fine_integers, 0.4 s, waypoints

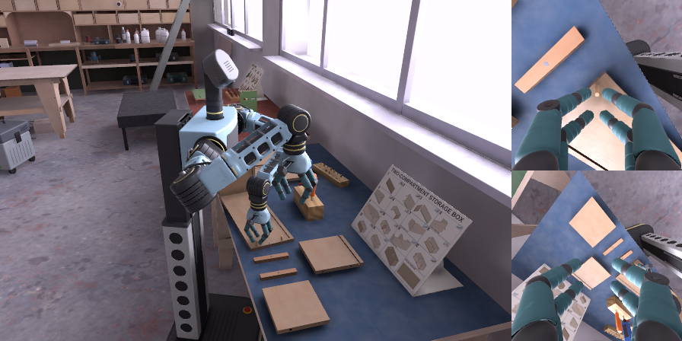R 369 -374 1225, 5 3 -100, -94 34 -4, 41, tips 19 -28 131, 19 28 131, -19 28 131, -19 -28 131. L 232 -130 892, 0 0 -100, -96 27 0, 14, tips 18 15 131, 19 -15 131, -19 -12 131, -19 12 131. Base. Camera 395 -1293 1735, -13 89 -43, 99 14 -1
36923,-37448,122471,-17686,25197,-57,4050,1871,-2838,13070,1857,2833,13077,-1857,2797,13103,-1857,-2806,13121,23176,-13014,89232,18942,-25061,30,1398,1834,1505,13142,1857,-1513,13119,-1857,-1202,13070,-1857,1200,13082,0,0,0

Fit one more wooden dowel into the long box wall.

36923,-37432,122478,-17687,25192,-89,4119,1871,-2887,13026,1857,2865,13090,-1857,2837,13115,-1857,-2924,13077,23213,-13000,89693,18947,-25064,31,1379,1834,1457,13087,1857,-1532,13110,-1857,-1431,13061,-1857,1492,13079,-2,6,1
